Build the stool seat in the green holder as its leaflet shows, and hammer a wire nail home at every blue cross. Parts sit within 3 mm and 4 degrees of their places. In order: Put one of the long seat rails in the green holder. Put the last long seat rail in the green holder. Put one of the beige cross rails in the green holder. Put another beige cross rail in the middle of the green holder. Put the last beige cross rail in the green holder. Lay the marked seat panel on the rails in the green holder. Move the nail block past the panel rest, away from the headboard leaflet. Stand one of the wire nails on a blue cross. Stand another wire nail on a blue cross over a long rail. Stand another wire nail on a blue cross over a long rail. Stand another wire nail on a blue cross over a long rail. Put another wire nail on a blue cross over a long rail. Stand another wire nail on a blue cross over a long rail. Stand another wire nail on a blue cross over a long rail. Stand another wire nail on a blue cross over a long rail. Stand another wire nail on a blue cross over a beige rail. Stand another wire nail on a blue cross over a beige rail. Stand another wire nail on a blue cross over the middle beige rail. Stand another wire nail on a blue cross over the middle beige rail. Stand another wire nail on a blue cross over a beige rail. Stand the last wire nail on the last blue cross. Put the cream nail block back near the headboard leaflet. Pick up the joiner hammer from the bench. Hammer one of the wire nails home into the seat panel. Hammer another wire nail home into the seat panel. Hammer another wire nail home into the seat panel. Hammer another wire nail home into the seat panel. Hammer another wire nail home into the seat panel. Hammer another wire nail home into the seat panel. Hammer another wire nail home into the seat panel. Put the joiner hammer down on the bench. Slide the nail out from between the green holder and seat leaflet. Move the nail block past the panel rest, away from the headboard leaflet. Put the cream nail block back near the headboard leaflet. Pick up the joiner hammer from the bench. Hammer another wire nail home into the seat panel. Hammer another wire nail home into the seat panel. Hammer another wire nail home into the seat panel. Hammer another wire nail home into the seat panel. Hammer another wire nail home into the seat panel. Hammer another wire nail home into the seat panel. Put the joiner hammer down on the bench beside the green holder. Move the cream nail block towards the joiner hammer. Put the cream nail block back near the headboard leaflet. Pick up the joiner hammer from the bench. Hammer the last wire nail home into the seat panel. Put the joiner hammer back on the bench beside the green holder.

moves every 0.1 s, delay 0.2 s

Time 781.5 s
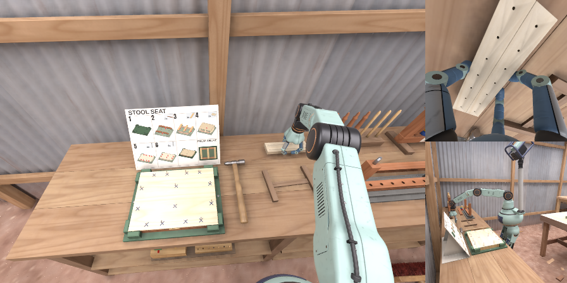C548 R598687409499600501508502400057t500446647i519520643m481520643e577588332 E495548

R500505500
R500505500
R500506500
R500500500500500500500
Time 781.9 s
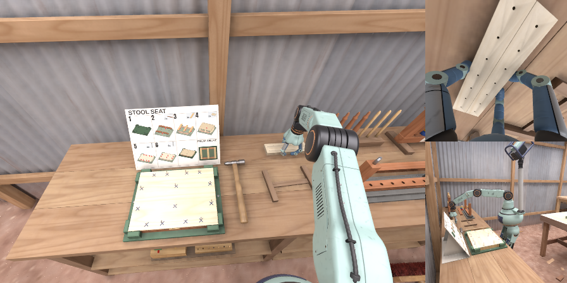C548 R598689409499600502508502400057t500446646i519520643m481520643e577590332 E495548

hold
R500500500
Ri491485495m508484495
hold
